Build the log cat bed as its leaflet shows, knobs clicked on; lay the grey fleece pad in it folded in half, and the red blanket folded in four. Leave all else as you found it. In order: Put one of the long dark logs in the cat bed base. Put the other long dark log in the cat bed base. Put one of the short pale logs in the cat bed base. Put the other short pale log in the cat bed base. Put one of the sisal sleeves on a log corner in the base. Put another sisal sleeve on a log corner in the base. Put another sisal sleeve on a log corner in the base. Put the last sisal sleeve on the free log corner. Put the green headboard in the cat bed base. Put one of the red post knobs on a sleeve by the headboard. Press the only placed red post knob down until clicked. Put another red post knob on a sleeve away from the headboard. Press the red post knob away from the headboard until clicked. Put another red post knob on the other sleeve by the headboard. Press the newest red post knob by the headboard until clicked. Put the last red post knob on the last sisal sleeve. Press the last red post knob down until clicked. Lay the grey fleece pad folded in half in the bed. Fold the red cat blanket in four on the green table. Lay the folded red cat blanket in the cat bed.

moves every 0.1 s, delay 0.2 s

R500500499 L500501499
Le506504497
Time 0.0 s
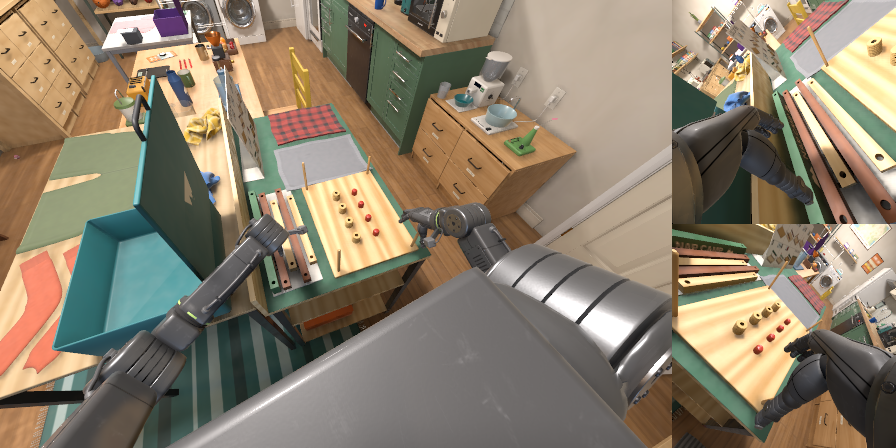C555 R556645346500600500455500589080t513490603i518589604m503590605r489590602l476588586e588608254 L455647342500600500545500411080t513510603i518411604m503411605r489410602l476412586e423605257

L500500499e517513492
Le527519487
Le534521485
L500501497e535518485
R499501498 L500502494e525513487
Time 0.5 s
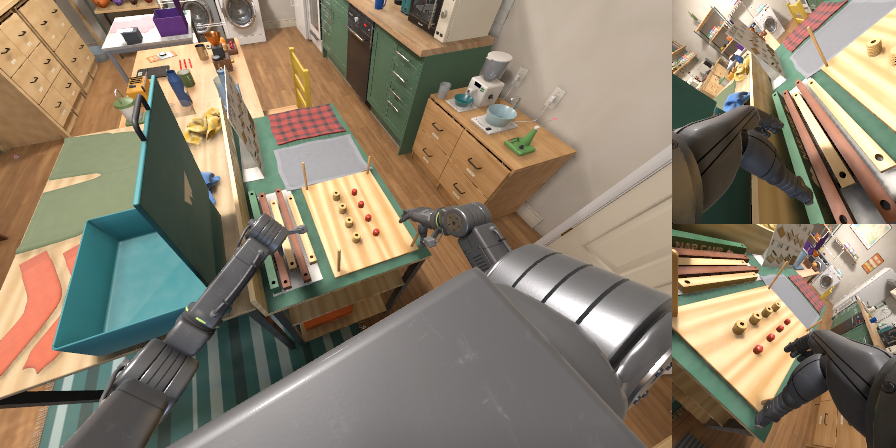C555 R556645346500600500455500589080t513490603i518589604m503590605r489590602l476588586e588608254 L455646342500600500545499411080t513510603i518411604m503411605r489410602l476412586e427609255

L502503488e514510487
L504503481e511511482
L507504472e523516472
L510505462e535520460
L512506453e540520451
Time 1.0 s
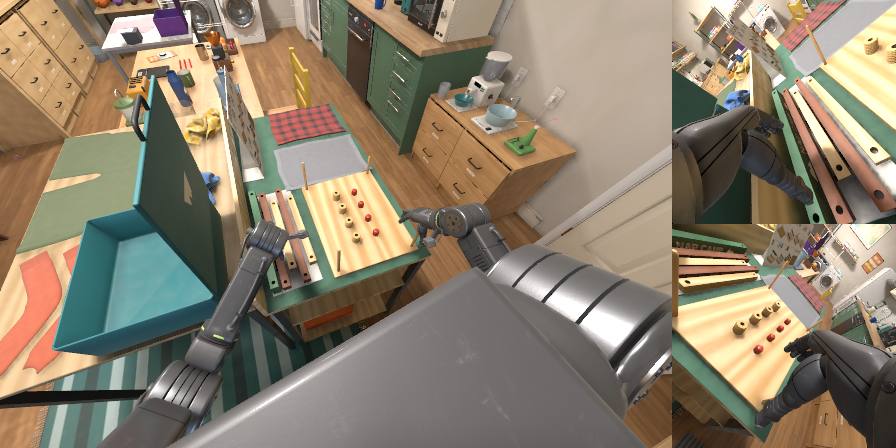C555 R556645346500600500455500589080t513490603i518589604m503590605r489590602l476588586e588608254 L456647338500600500545500411080t513510603i518411604m503410605r489410602l476412586e437615248

L513506445e536517445
R500500499 L514507441e529512442
L515508438
L515508437
L512509436
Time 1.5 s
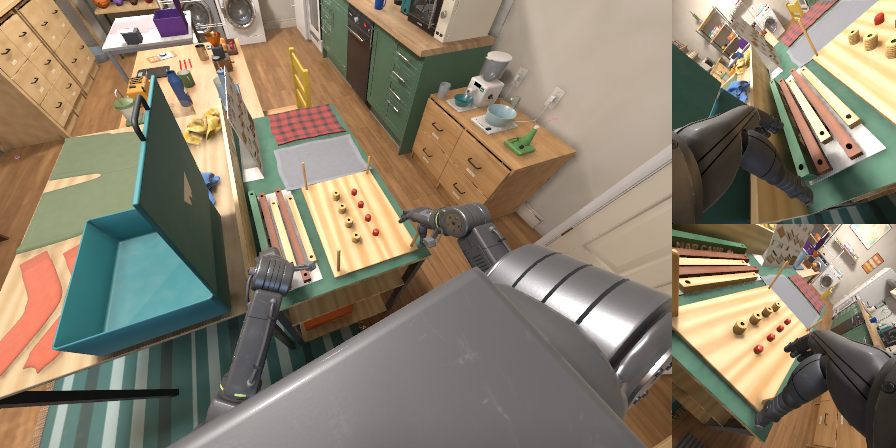C555 R556645346500600500455500589080t513490603i518589604m503590605r489590602l476588586e588608255 L461649317500600500545500411080t513510603i518411604m503410605r489410602l476412586e450623227

L508510435
L501513435e498491435
L493515437
L484517440e493481436
L477519443e490476438
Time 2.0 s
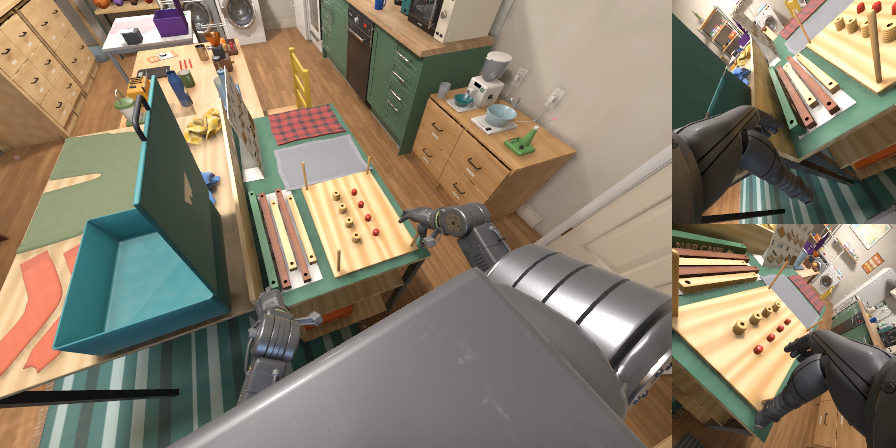C555 R556645346500600500455500589080t513490603i518589604m503590605r489590602l476588586e588608255 L464653291500600500545500411080t513510603i518411604m503410605r489410602l476412586e452622201

L470520446
L465521449
L461521451
L460521452
L460520452e461464464
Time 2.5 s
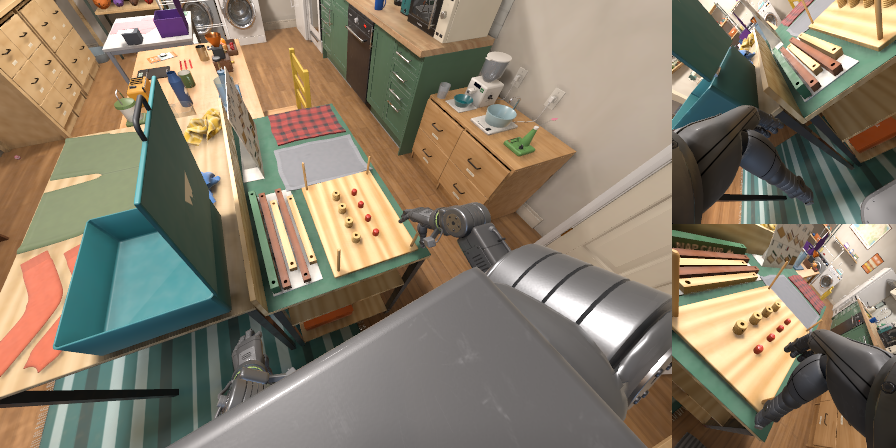C555 R556645346500600500455500589080t513490603i518589604m503590605r489590602l476588586e588609255 L453661268500600500545500411080t513510603i518411604m503410605r489410602l476412586e445613175

L461519451e459461468
L462517450e463458470
L463515449e471456472
L464513448e479456474
L465512448e485457476
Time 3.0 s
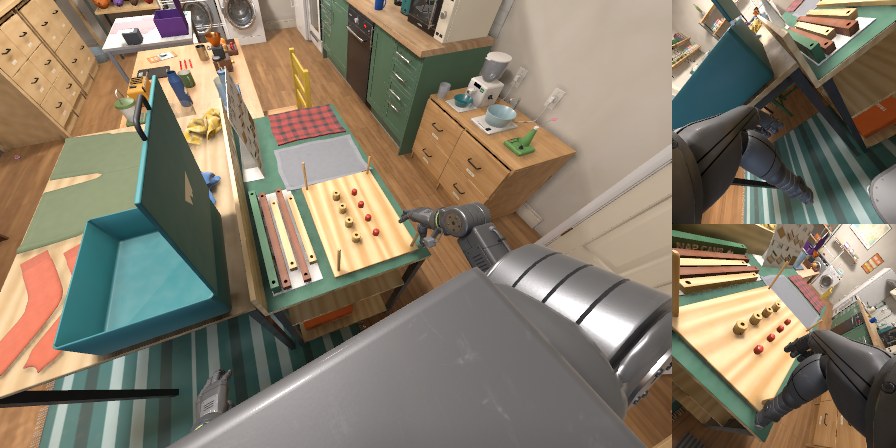C555 R556645346500600500455500589080t513490603i518589604m503590605r489590602l476588586e588608255 L436668247500600500545500411080t513510603i518411604m503410605r489410602l476412586e429597160

L468511450e492461479
L471509454e498466482
L476508461e498472486
L480507468e486476494
L486506477e468478504
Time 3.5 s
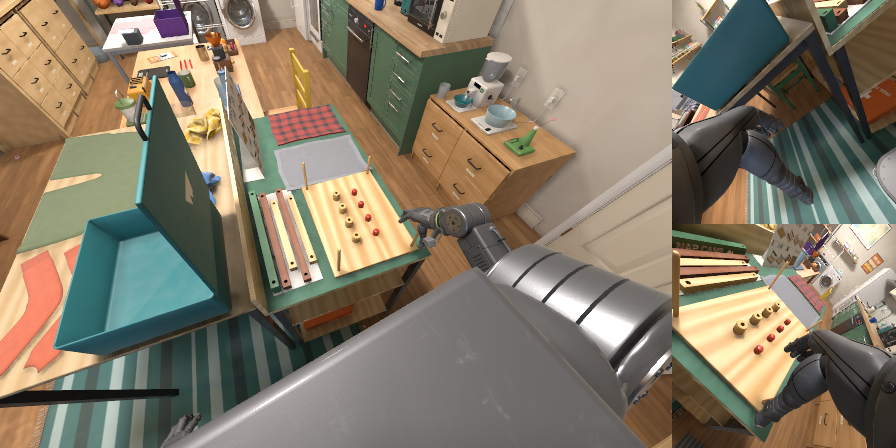C555 R556645346500600500455500589080t513490603i518589604m503590605r489590602l476588586e588609255 L422673226500600500545500411080t513510603i518411604m503410605r489410602l476412586e423581151

L490504485e458481512
Le466486511
hold
hold
hold
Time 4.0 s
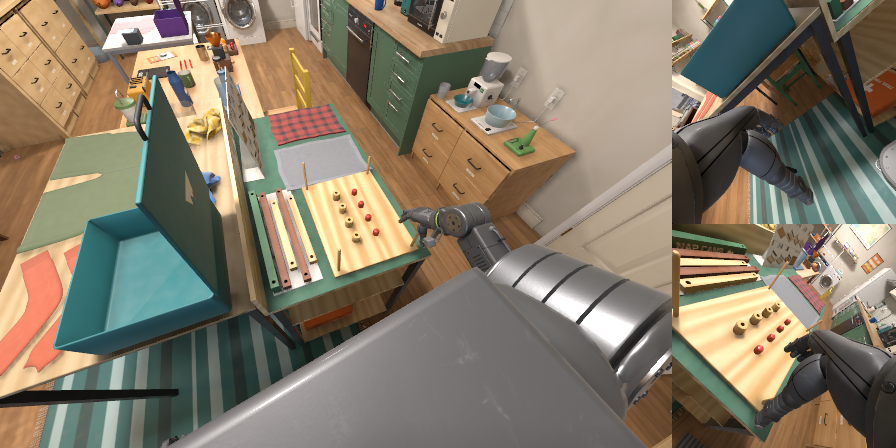C555 R556645346500600500455500589080t513490603i518589604m503590605r489590602l476588586e588608255 L417674218500600500545500411080t513510603i518411604m503410605r489410602l476412586e414573152

hold
hold
hold
L500503500
hold
L500502500
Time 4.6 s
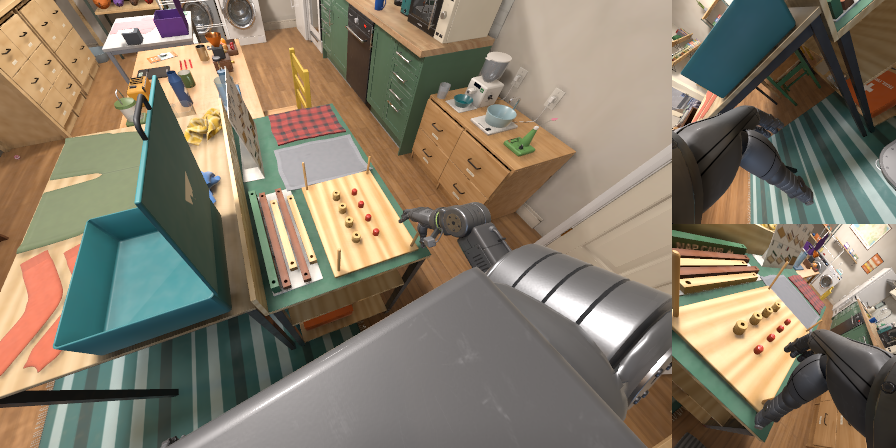C555 R556645346500600500455500589080t513490603i518589604m503590605r489590602l476588586e588608255 L416674218500600500545500411080t513510603i518411604m503410605r489410602l476412586e412573153

hold
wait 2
B503497498
B509491493
B514487489
B512489490
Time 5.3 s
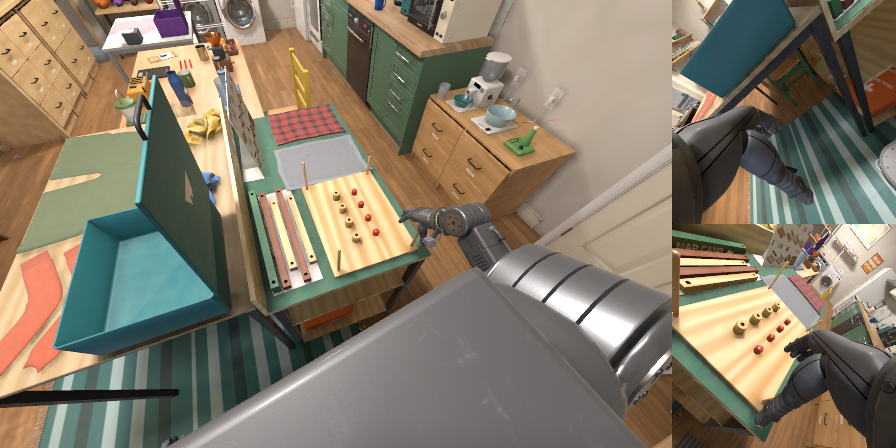C555 R556645346500600500455500589080t513490603i518589604m503590605r489590602l476588586e588609256 L417674218500600500545500411080t513510603i518411604m503410605r489410602l476412586e412573153

L501501504
hold
B500499500
B501498499
B503497498
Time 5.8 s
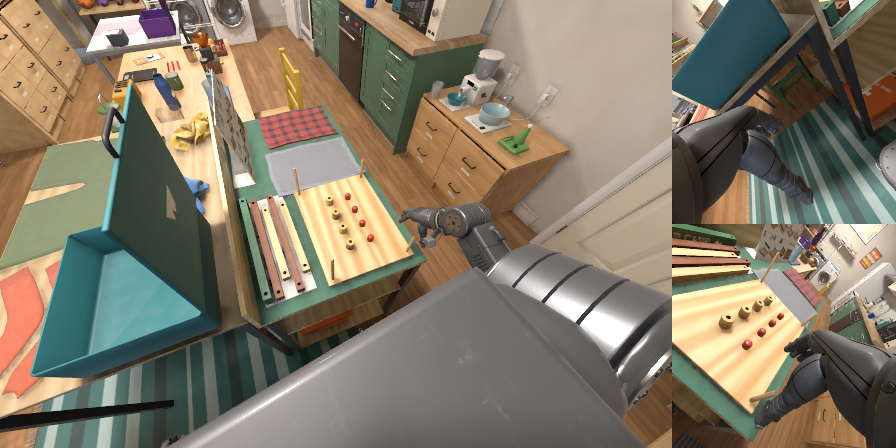C556 R556645345500600499455501589080t513490603i518589604m503590605r489590602l476588586e588608253 L416674217500600499545499411080t513510603i518411604m503410605r489410602l476412586e411573150

B504497497
B504496496
B505496496
B505495496
B506495496
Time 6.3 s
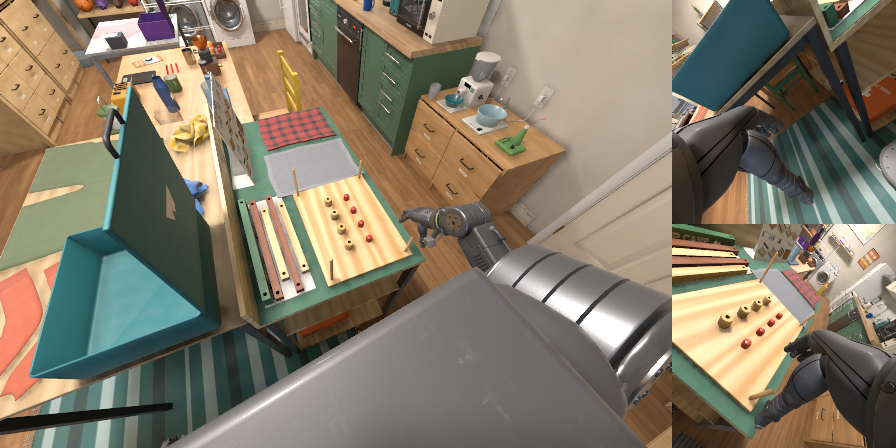C555 R556645346500600500455500589080t513490603i518589604m503590605r489590602l476588586e588608255 L416674218500600500545500411080t513510603i518411604m503410605r489410602l476412586e412573152

B506494495
B507493494
B507493494
B507493494
B507493494
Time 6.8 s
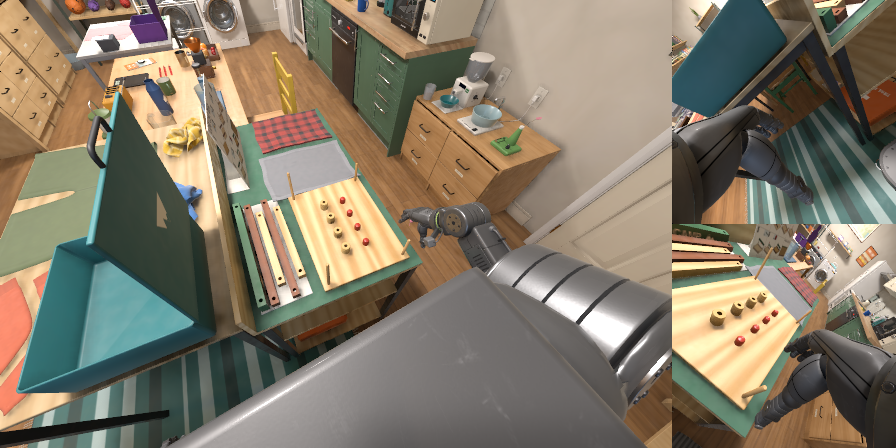C555 R556645346500600500455500589080t513490603i518589604m503590605r489590602l476588586e588608256 L417674218500600500545500411080t513510603i518411604m503410605r489410602l476412586e412573153

B508492494
B508492494
B508492494
B508493493
B508493493
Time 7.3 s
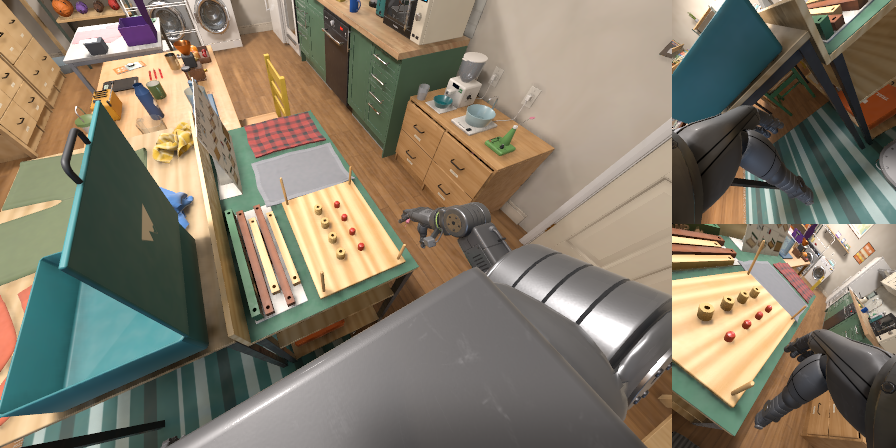C555 R556645346500600500455500589080t513490603i518589604m503590605r489590602l476588586e588608256 L416674218500600500545500411080t513510603i518411604m503410605r489410602l476412586e412573153

B508492494
B508492494
B507493494
B507493494
B507493494
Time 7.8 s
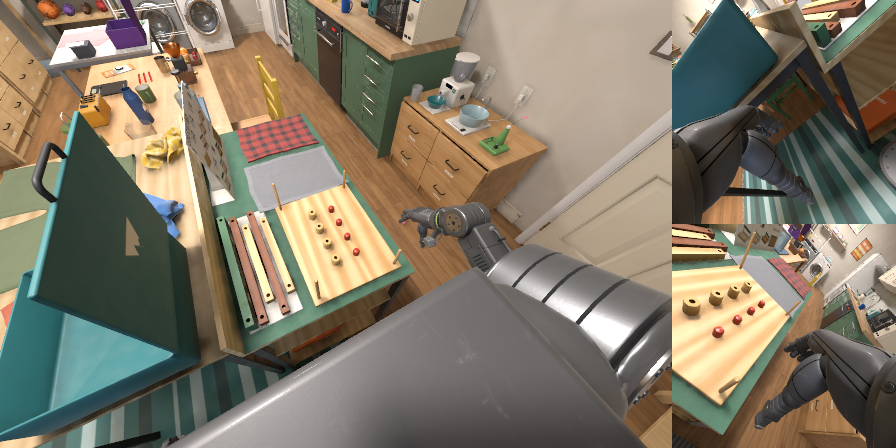C555 R556645346500600500455500589080t513490603i518589604m503590605r489590602l476588586e588608256 L417674218500600500545500411080t513510603i518411604m503410605r489410602l476412586e412573153

B507494495
B506494495
B506495496
B505495496
B504496496
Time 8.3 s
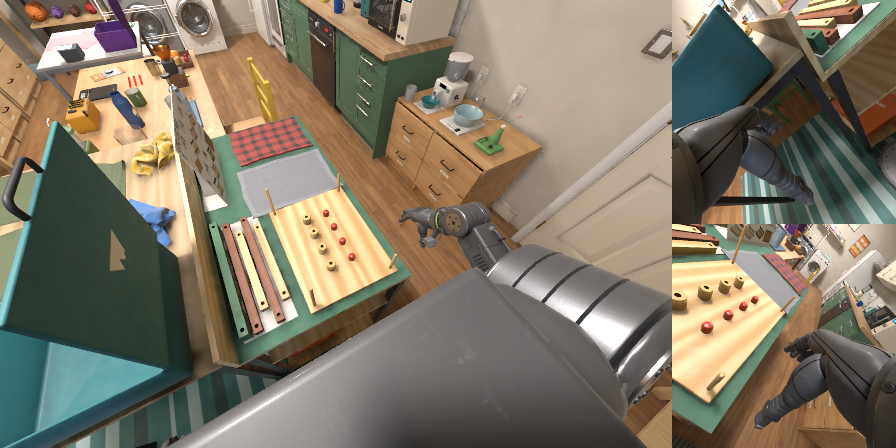C555 R556645346500600500455500589080t513490603i518589604m503590605r489590602l476588586e588608255 L416674218500600500545500411080t513510603i518411604m503410605r489410602l476412586e412573153

B504496496
B503497497
B503497498
hold
hold
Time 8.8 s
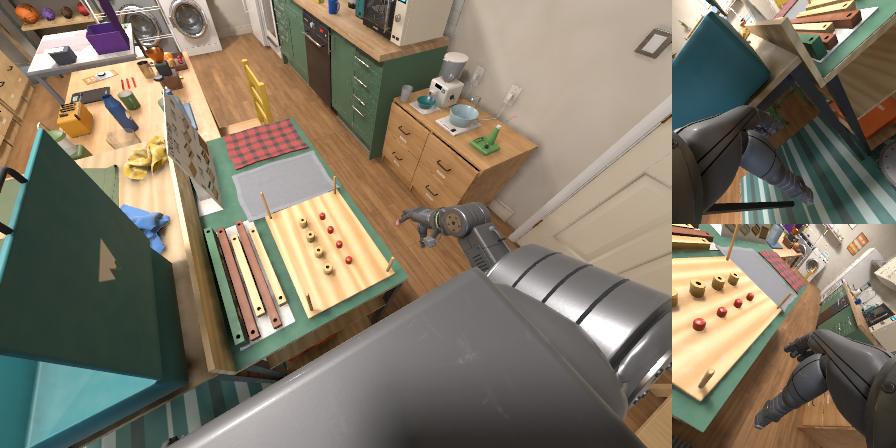C555 R556645346500600500455500589080t513490603i518589604m503590605r489590602l476588586e588608255 L416674218500600500545500411080t513510603i518411604m503410605r489410602l476412586e412573153

hold
hold
hold
hold
hold
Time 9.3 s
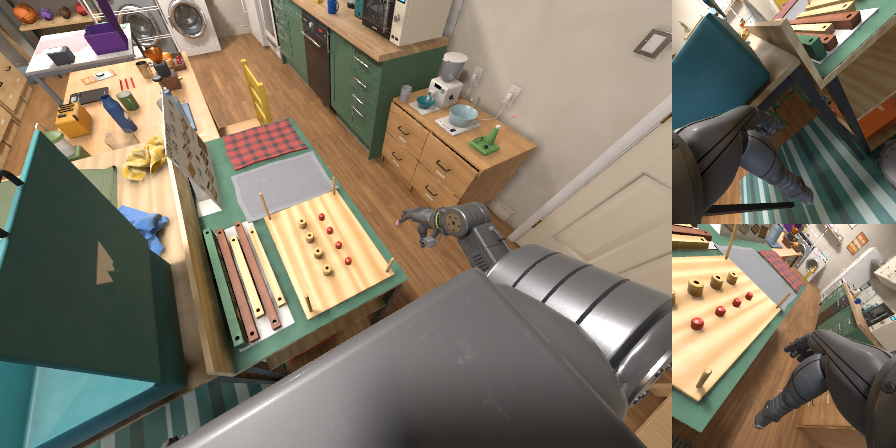C555 R556645346500600500455500589080t513490603i518589604m503590605r489590602l476588586e588608256 L416674218500600500545500411080t513510603i518411604m503410605r489410602l476412586e412573153

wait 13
Rr500495501l500499500
Ri501500500m501500500r500472498l501485506
Ri502500500m502500500r501448478l504459500
Rr502454460l506448479
Rr501475458l504463462
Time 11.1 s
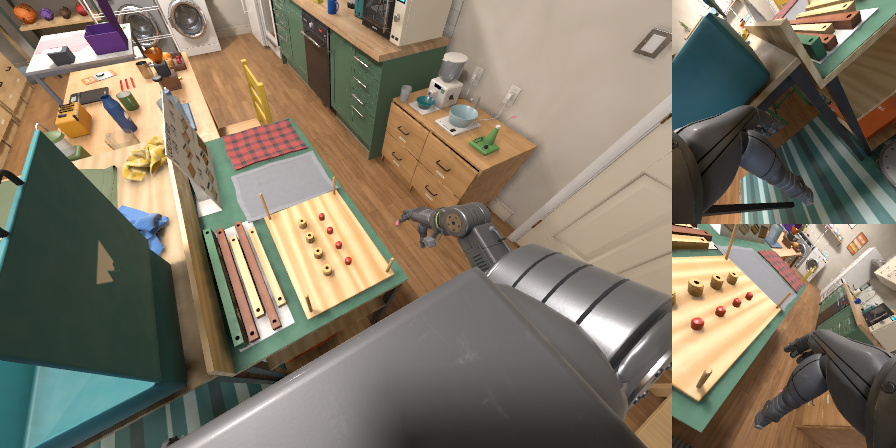C555 R556645346500600500455500589080t513490603i518589604m504590605r489580603l477584588e588608255 L416674218500600500545500411080t513510603i518411604m503410605r489410602l476412586e412573153

Rr501494477l501486466
Rl500500482
Rr500500498l501500496
R498501500t500505501i500492501m500495500r500500497l501500498
R495500500500498500500t500510501i500487501m500489500r500500497
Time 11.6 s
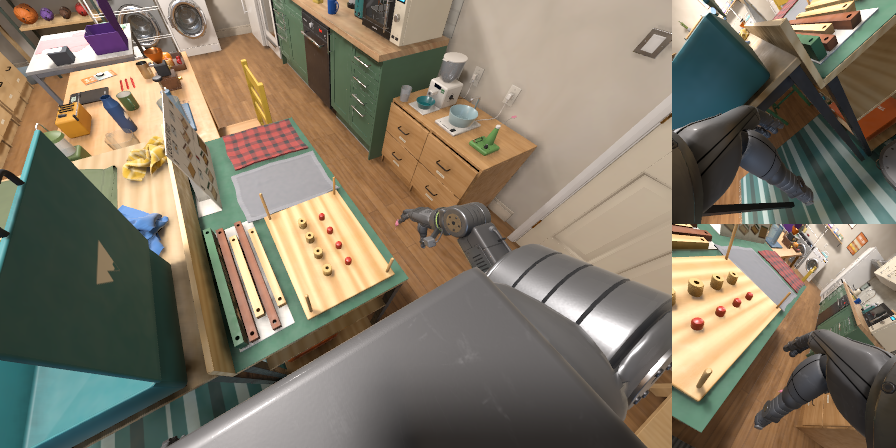C555 R556645346500600500455500589080t513489603i520589604m505590605r492534559l481532552e588608255 L416674218500600500545500411080t513510603i518411604m503410605r489410602l476412586e412573153

R489499500500496500500t500512501i500486501m500488500
R482498501500493500500t500513500i500489500m500488500
R474497501500490500500t500512500i500489500m500488500
R465495500500487500500t500512500i500490500m500488500
R458493500500485500500t500513500i500489500m500488500
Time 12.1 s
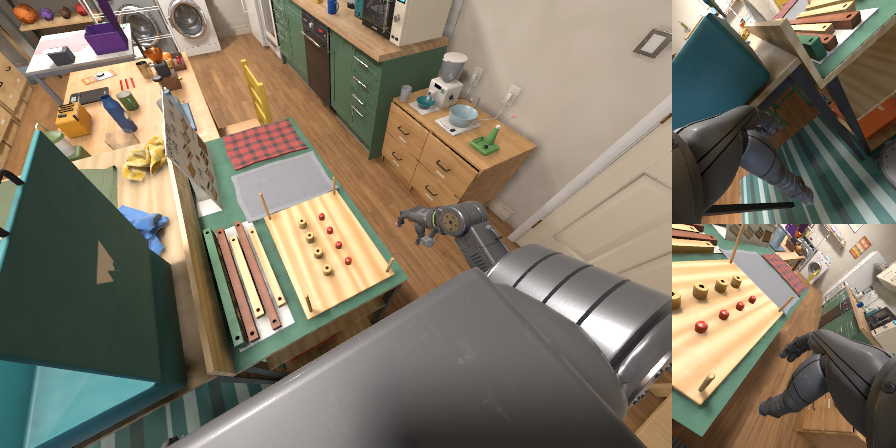C555 R553644346500600500451500587060t513502605i520573606m505577605r492534556l482532550e588609257 L416674218500600500545500411080t513510603i518411604m503410605r489410602l476412586e412573153

R451492500500482500500t500511500i500495500m500488500
R446491501500481501500t500509500i500494500m500495500e497500536
R444491501500480501500t500503500i500496500m500495500e500495543
R444491501500480501500t500499500i500498500m500499500e500492548
R445492499500479500500t500507499i500495499m500494499r500500499l500500499e498490550
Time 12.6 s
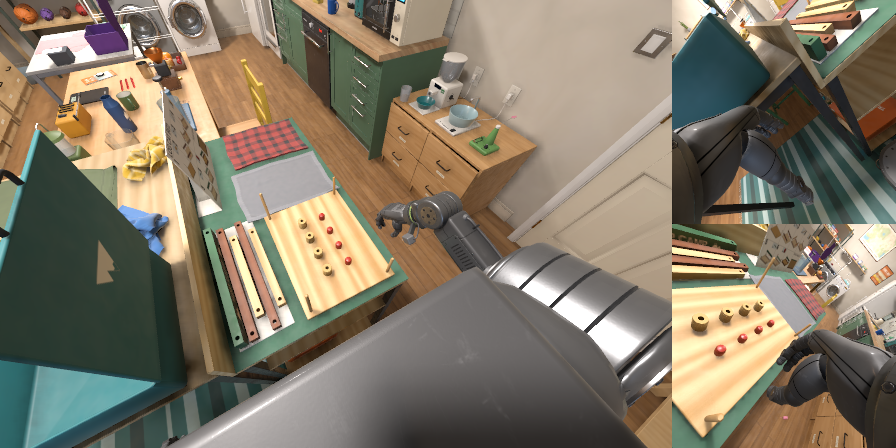C555 R535641347500600500433500574027t513519605i520560606m505559605r492534556l482532550e587610267 L416674218500600500545500411080t513510603i518411604m503410605r489410602l476412586e412573153

R445492498500479500500t500501500i500499500m500499500e489493548
R444493498500479501500t500505499i500497499m500497499e485492549
R444494497499479501500t500498500i500501500m500501500e478494546
R444494497499480501500m500501500r500500501l500500501e476492547
R444495496499480501500e470494542
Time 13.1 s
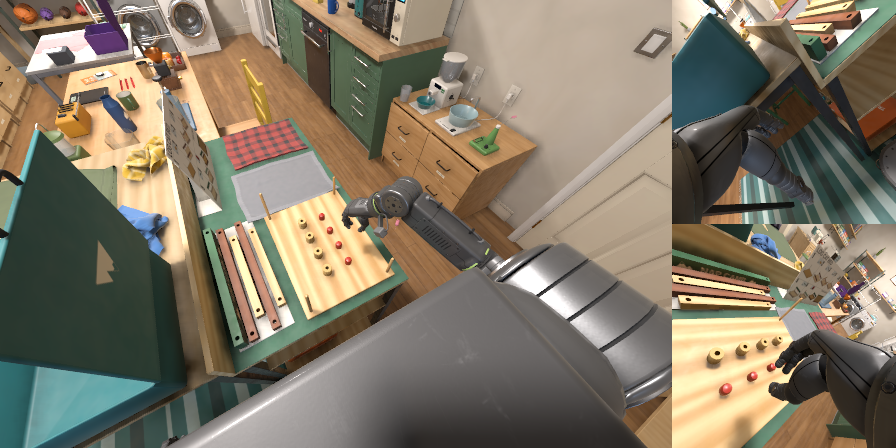C555 R511637346501600500414501550019t513523604i520556605m505555605r492533555l482533549e585607286 L416674218500600500545500411080t513510603i518411604m503410605r489410602l476412586e412573153

R444496495500480501500e468492542
R444497494500479501500e462494537
R443498492500479501500e461491537
R443498492500479501500e456492532
R443499491500479501500e454490529
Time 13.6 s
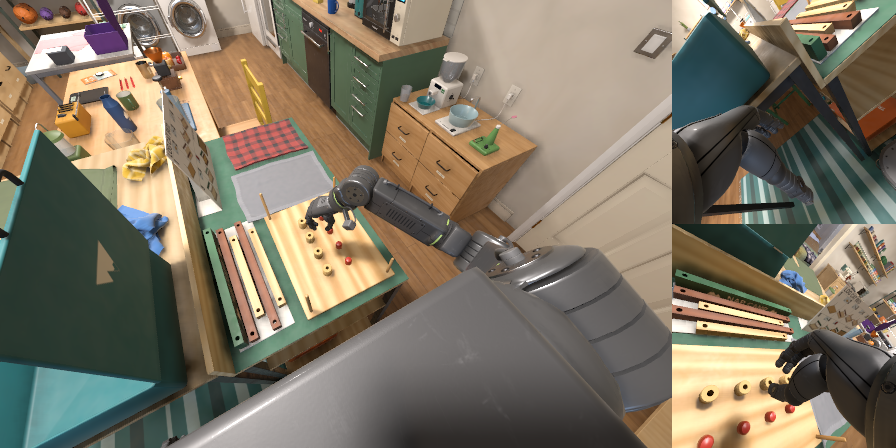C555 R487635345501600500403501523022t513522604i520556605m505556605r492533556l482532550e572604304 L417674218500600500545500411080t513510603i518411604m503410605r489410602l476412586e412573153

R444499490500480501500e451489526
R444500490500480501500e448489522
R444500490500480501500
R444501489500479501500
R446500489500480501500e444483512
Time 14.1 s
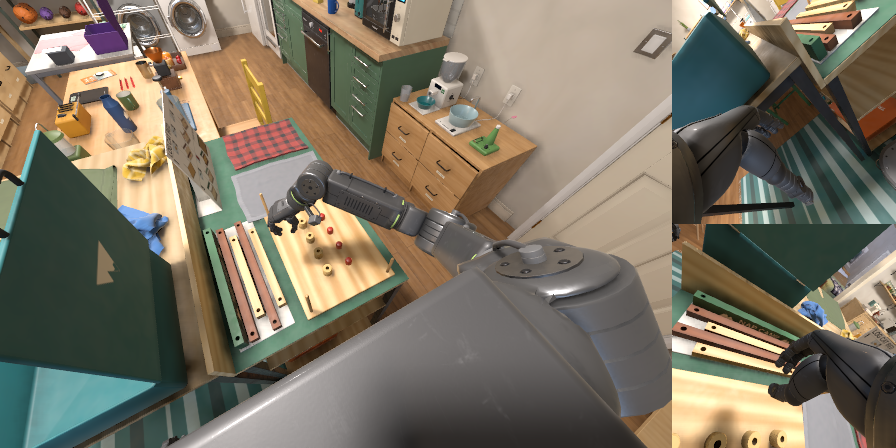C555 R463634342501600500400501492022t513522604i520556605m505556605r492533556l482533550e553601316 L417674218500600500545500411080t513510603i518411604m503410605r489410602l476412586e413573153

R450500490500482501500e447480510
R456500491500484501500e452479508
R464500493501486501500e459480506
R472500494501489501500e467481505
R481500496501493500500e477483504
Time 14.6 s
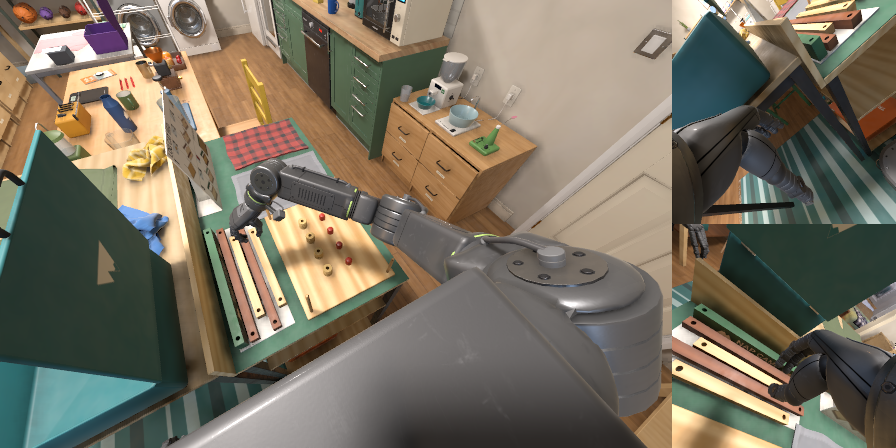C555 R440635338501600499407500464022t513522604i520556605m505556605r492533556l482533550e529595321 L417674218500600500545500411080t513510603i518411604m503410605r489410602l476412586e413573153

R489501498500496500500e485488503
R495500499
R499500500500499501500
hold
hold
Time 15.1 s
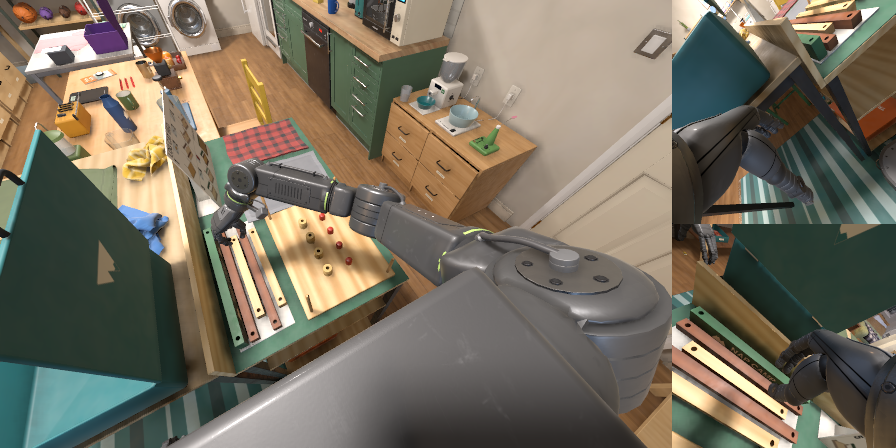C555 R432634337501600500411501454022t513522604i520556605m505556605r492533556l482533550e520589322 L417674218500600500545500411080t513510603i518411604m503410605r489410602l476412586e413573153

R501501499
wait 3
R502501499
hold
hold
R502501500
hold
hold
